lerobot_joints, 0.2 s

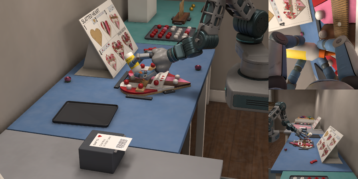R joints 73 -127 40 129 54 -22 -61, 551 16 81, 88 -6 -47, -21 84 -50, 46, tips 0 -38 157, 24 0 157, 0 26 157, -40 0 157. Torso joints 579. Base. Camera 83 1707 783, 25 -88 -41, -96 -27 -1
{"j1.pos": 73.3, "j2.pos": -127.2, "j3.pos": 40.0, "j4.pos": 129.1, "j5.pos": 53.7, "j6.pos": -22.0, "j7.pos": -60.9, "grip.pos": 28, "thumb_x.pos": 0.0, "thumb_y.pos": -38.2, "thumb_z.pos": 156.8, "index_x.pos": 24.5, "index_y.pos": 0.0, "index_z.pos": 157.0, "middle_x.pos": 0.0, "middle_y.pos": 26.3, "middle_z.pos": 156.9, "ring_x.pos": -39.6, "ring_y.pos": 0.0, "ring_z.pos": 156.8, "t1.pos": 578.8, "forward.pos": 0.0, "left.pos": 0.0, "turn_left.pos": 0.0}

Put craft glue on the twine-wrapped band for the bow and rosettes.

{"j1.pos": 70.0, "j2.pos": -126.3, "j3.pos": 41.8, "j4.pos": 129.5, "j5.pos": 55.3, "j6.pos": -21.1, "j7.pos": -56.2, "grip.pos": 19, "thumb_x.pos": 0.0, "thumb_y.pos": -30.7, "thumb_z.pos": 154.6, "index_x.pos": 12.5, "index_y.pos": 3.0, "index_z.pos": 152.0, "middle_x.pos": 3.0, "middle_y.pos": 14.3, "middle_z.pos": 152.5, "ring_x.pos": -27.5, "ring_y.pos": 3.0, "ring_z.pos": 153.0, "t1.pos": 578.3, "forward.pos": 0.0, "left.pos": 0.0, "turn_left.pos": 0.0}
